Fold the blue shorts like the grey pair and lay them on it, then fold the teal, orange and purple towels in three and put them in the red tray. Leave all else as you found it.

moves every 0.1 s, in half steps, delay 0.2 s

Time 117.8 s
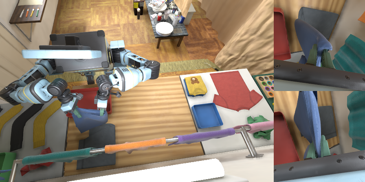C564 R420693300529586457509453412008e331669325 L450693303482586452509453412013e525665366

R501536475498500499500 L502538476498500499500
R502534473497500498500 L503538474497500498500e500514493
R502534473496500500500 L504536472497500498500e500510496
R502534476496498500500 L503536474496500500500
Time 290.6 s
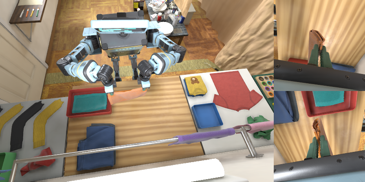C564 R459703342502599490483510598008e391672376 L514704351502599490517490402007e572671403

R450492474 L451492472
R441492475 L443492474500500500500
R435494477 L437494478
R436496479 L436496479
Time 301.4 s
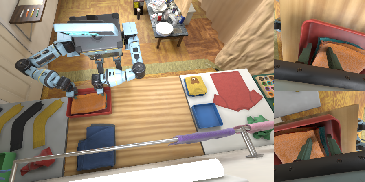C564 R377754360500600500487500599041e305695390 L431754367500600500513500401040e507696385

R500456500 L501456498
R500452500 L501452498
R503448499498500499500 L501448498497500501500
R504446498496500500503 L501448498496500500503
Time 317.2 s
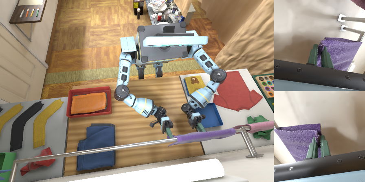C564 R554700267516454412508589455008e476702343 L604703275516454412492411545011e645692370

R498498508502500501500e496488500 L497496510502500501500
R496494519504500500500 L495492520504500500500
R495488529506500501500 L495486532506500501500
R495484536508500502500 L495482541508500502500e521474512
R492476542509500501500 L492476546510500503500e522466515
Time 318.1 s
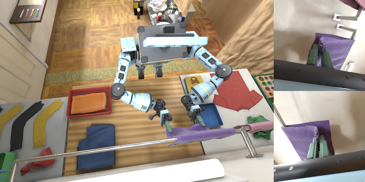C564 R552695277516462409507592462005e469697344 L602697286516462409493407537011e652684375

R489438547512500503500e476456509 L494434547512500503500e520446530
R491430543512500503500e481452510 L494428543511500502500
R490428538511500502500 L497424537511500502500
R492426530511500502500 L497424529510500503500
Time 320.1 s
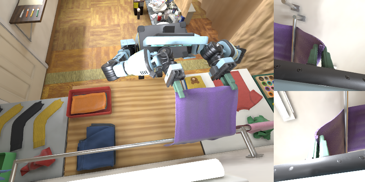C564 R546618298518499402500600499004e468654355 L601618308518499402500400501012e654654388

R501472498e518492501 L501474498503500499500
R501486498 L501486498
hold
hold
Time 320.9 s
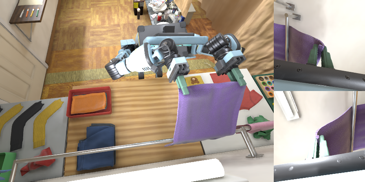C564 R546609297518503402500600503004e472651356 L601609307518503402500400497012e649652387

hold
hold
hold
hold
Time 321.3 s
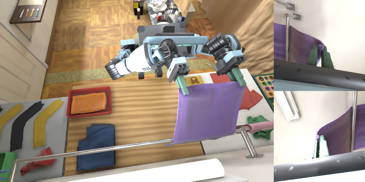C564 R546609297518503402500600503004e472651356 L601609307518504402501400496012e649651387

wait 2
R499500502502500501500
hold
B497499500
B487497500
B472495500
B458493500
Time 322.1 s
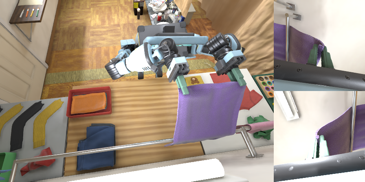C564 R546609297518504402499600504004e472651357 L601609307518504402501400496012e649651387

B448491500
R498496508 B444490500
B445490499
B451491499
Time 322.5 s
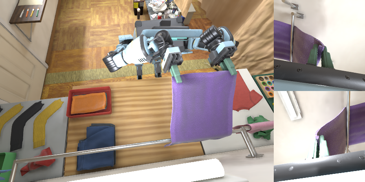C564 R540609313518504402499600503004e467650372 L595609322518504402501400496012e643651402

B462493500
B476496500
hold
hold
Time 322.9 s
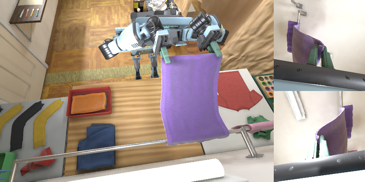C564 R532609334518503402499600503004e459651392 L587609344518503402500400497012e636651423

hold
hold
hold
hold
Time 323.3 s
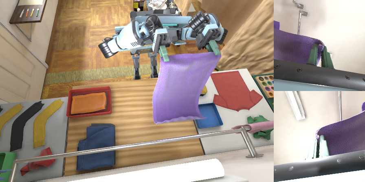C564 R532610334518504402499600504004e459651394 L587610344518504402501400496012e635651425

hold
hold
hold
hold
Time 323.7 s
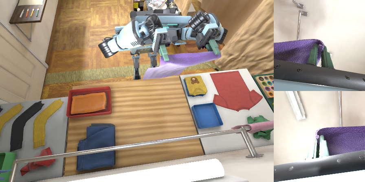C564 R532609335518504402499600504004e459651395 L587609345518504402501400496012e635651425

hold
hold
hold
hold
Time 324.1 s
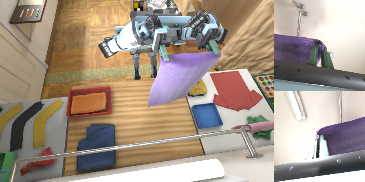C564 R532609335518504402499600504004e459651395 L587609345518504402501400496012e635651425

hold
hold
hold
hold
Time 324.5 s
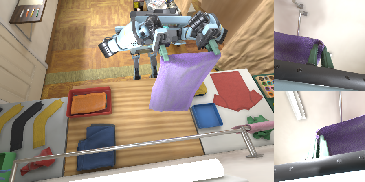C564 R532609335518504402499600504004e459651395 L587609345518504402501400496012e635651425

hold
hold
hold
hold
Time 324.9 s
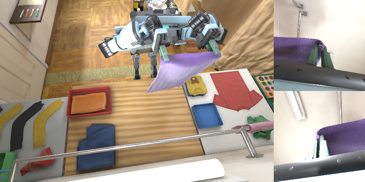C564 R532609335518504402499600504004e459651395 L587609345518504402501400496012e635651425

hold
hold
hold
hold
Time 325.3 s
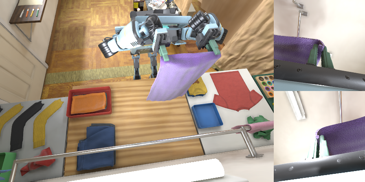C564 R532609335518504402499600504004e459651395 L587609345518504402501400496012e635651425

hold
hold
hold
hold
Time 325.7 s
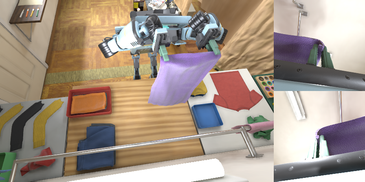C564 R532609335518504402499600504004e459651395 L587609345518504402501400496012e635651425

hold
hold
hold
hold
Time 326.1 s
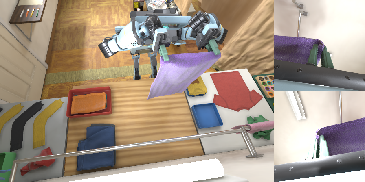C564 R532609335518504402499600504004e459651395 L587609345518504402501400496012e635651425

hold
hold
hold
hold
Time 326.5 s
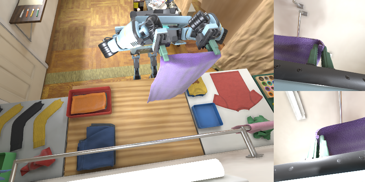C564 R532609335518504402499600504004e459651395 L587609345518504402501400496012e635651425

hold
hold
hold
hold
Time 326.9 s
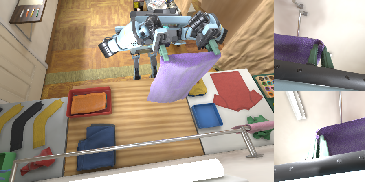C564 R532609335518504402499600504004e459651395 L587609345518504402501400496012e635651425

hold
hold
hold
hold
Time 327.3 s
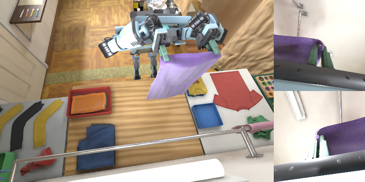C564 R532609335518504402499600504004e459651395 L587609345518504402501400496012e635651425

hold
hold
hold
hold
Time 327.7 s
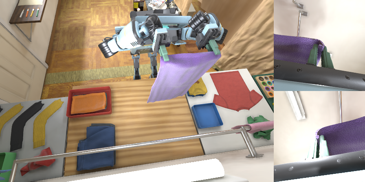C564 R532609335518504402499600504004e459651395 L587609345518504402501400496012e635651425

hold
hold
hold
hold
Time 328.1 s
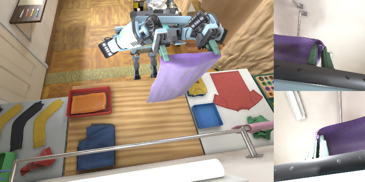C564 R532609335518504402499600504004e459651395 L587609345518504402501400496012e635651425

hold
hold
hold
hold
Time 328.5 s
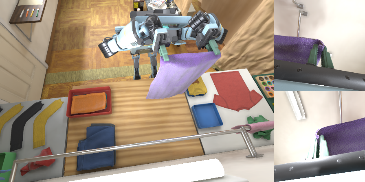C564 R532609335518504402499600504004e459651395 L587609345518504402501400496012e635651425

hold
hold
hold
hold
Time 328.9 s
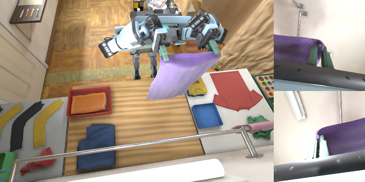C564 R532609335518504402499600504004e459651395 L587609345518504402501400496012e635651425

hold
hold
hold
hold
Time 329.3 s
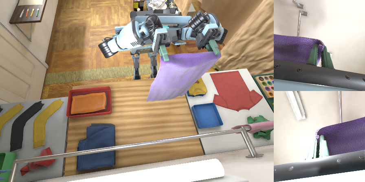C564 R532609335518504402499600504004e459651395 L587609345518504402501400496012e635651425

hold
hold
hold
hold
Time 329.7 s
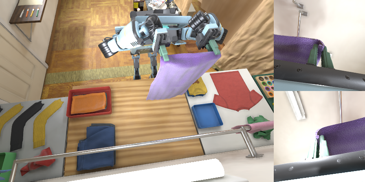C564 R532609335518504402499600504004e459651395 L587609345518504402501400496012e635651425

hold
hold
hold
hold
